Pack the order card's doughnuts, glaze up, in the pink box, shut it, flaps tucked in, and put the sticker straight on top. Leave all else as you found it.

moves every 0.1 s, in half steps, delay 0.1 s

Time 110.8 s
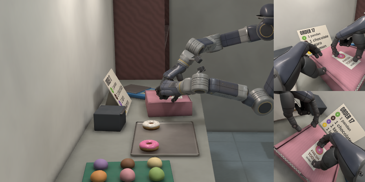C515 R537632738498600499405498470052t515513625i523581625m507580625r490540566l479539560e596587818 L530629713488575565586540470039t515480624i524426625m506426625r490460566l479461559e626630690

Lt494506500
R500504500
R500506500m500503501
R500508500499498498500
R500508500499496498500
R502510501500492500500m500504501
R502508501500490500500 Lt495506501
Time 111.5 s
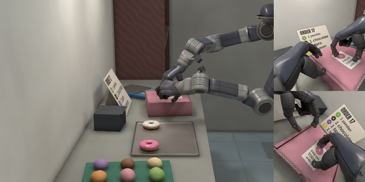C515 R537632738498600499406497467052t516513625i523581625m506580625r490540566l479539560e597588818 L530629714488575565586540470039t515480624i524426625m506426625r490460566l479461559e626630690

R502510501501490498500
R500510500501490498500m500504501
R502508501501492498500t497500499
R502508501500494500500 Lt495507500
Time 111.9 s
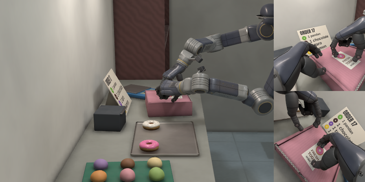C515 R537632738498600499408498461052t516513624i523581625m505580625r490540566l479539560e597588819 L530629713488575565586540470039t515480625i524426625m506426625r490460566l479461559e626630690

Rm501504502
Rt498500500
Ri501499500m502505502
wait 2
R502500499 L501502502t496507500
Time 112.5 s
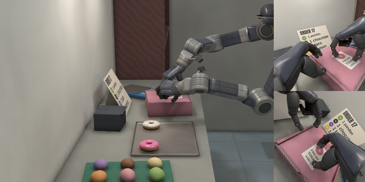C515 R537632738497600499408497460051t514513624i524580625m506580625r490540566l479539560e598588820 L530629713488575565586540470040t515481625i524426625m506426625r490460566l479461559e625630690

R504490501t499496500i499504500m501510501 L502492501t496511499i500495500m500496500
R506474508500498500500t501487500i499513500m501519500e501482511 L507476496495500503500t497521499i500487500m500487500
R510456522497496503500t501486500i500514500m500515499e511476526 L517458491493498504500t499526498i500480500m500480500
R519450548495494509500i500510500m499506499 L533448481485498508500t503513500
